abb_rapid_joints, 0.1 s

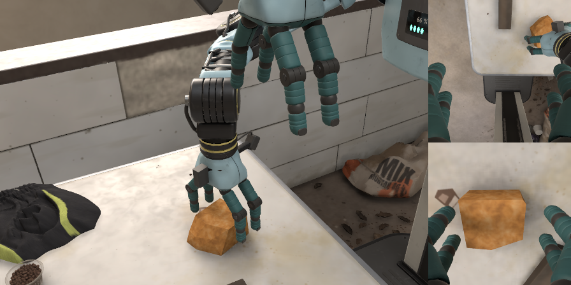R joints 61 24 -74 88 64 -92 -52, 477 -74 51, -1 0 -100, -37 93 0, 95, tips 19 -56 131, 19 56 131, -19 56 131, -19 -56 131. L joints 108 26 -85 89 -74 103 -25, 465 78 335, 0 0 -100, 0 -100 0, 112, tips 19 66 131, 19 -66 131, -19 -66 131, -19 66 131. Torso joints 529. Camera 680 424 516, -31 -80 -51, -92 40 -6
T_ROB_R: MoveAbsJ [61.0,24.2,-74.5,88.0,63.9,-92.0,-51.6], vmax, fine, tool0;
T_ROB_R: g_MoveTo 95.3;
T_ROB_R: Set_thumb [18.6,-55.6,131.0];
T_ROB_R: Set_index [18.6,55.9,131.0];
T_ROB_R: Set_middle [-18.6,55.9,131.0];
T_ROB_R: Set_ring [-18.6,-55.9,130.9];
T_ROB_L: MoveAbsJ [108.1,26.5,-84.7,89.1,-73.8,103.3,-24.7], vmax, fine, tool0;
T_ROB_L: g_MoveTo 111.7;
T_ROB_L: Set_thumb [18.6,66.1,131.0];
T_ROB_L: Set_index [18.6,-66.1,131.0];
T_ROB_L: Set_middle [-18.6,-66.1,131.0];
T_ROB_L: Set_ring [-18.6,66.1,131.0];
Set_torso [529.0];

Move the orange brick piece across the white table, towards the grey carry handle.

T_ROB_R: MoveAbsJ [59.2,24.2,-75.6,87.1,62.0,-89.1,-52.5], vmax, fine, tool0;
T_ROB_R: g_MoveTo 95.7;
T_ROB_R: Set_thumb [18.5,-55.8,131.0];
T_ROB_R: Set_index [18.6,55.8,130.7];
T_ROB_R: Set_middle [-18.6,55.8,130.7];
T_ROB_R: Set_ring [-18.6,-56.4,130.7];
